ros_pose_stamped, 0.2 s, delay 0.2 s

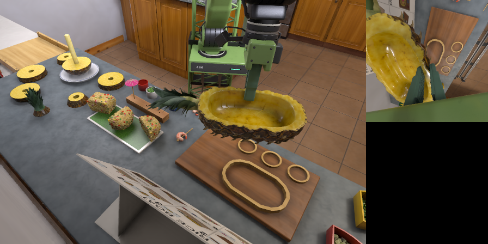R 930 86 318, 21 -2 -98, -98 7 -21, 14. Base. Camera 1372 -10 650, -72 -9 -69, -12 99 -1
pose: {position: {x: 0.9295, y: 0.0863, z: 0.3185}, orientation: {x: -0.679, y: 0.727, z: -0.076, w: 0.070}}
gripper: {position: 0.0141}
base: {forward: 0.0000, left: 0.0000, turn_left: 0.000}

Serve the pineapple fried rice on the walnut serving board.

pose: {position: {x: 0.9293, y: 0.0859, z: 0.3204}, orientation: {x: -0.678, y: 0.727, z: -0.082, w: 0.071}}
gripper: {position: 0.0000}
base: {forward: -0.0054, left: -0.0077, turn_left: 0.074}
